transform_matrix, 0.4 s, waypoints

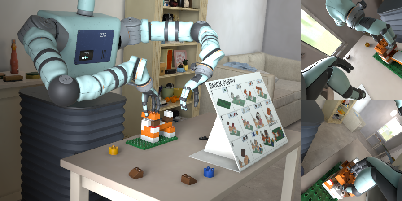R 355 57 112, 3 0 -100, -1 100 0, 25, tips 12 20 104, 17 58 105, 3 58 105. L 499 99 160, 0 0 -100, 4 100 0, 58, tips 13 -4 104, 18 -75 105, 4 -75 105. Base. Camera 1219 -1027 467, -61 76 -22, 77 63 5
right matrix: -0.999 -0.013 0.029 0.355 -0.013 1.000 0.001 0.057 -0.029 0.000 -1.000 0.112; gripper: 0.025; thumb: 0.012 0.020 0.104; index: 0.017 0.058 0.105; middle: 0.003 0.058 0.105
left matrix: -0.999 0.037 -0.001 0.499 0.037 0.999 0.001 0.099 0.001 0.001 -1.000 0.160; gripper: 0.058; thumb: 0.013 -0.004 0.104; index: 0.018 -0.075 0.105; middle: 0.004 -0.075 0.105
base: 0.000 0.000 0.000

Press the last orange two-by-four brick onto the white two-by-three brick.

right matrix: -0.999 -0.013 0.030 0.355 -0.013 1.000 0.001 0.057 -0.030 0.001 -1.000 0.104; gripper: 0.011; thumb: 0.015 0.053 0.090; index: 0.017 0.040 0.098; middle: 0.004 0.042 0.099
left matrix: -0.999 0.033 0.005 0.499 0.034 0.999 0.008 0.098 -0.004 0.008 -1.000 0.160; thumb: 0.013 -0.003 0.104; middle: 0.004 -0.076 0.105
base: 0.000 0.000 -0.001
